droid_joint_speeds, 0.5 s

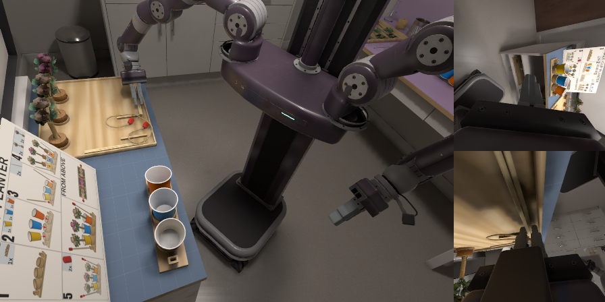R joints 76 70 47 28 -153 -71 -155, 237 -508 32, 31 58 -75, -88 48 1, 12. L joints 78 33 36 126 91 44 50, 246 326 181, 64 -31 -70, 45 -59 67, 0. Torso joints 766. Base. Camera 729 242 762, -58 -34 -75, -64 76 15

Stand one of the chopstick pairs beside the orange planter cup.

[-0.04, -0.32, 0.16, 0.24, 0.07, 0.03, 0.38, 1.00, 0.00, 0.00, 0.00, 0.00, 0.00, 0.00, 0.00, 1.00, 0.000, 0.000, 0.000, 0.000]
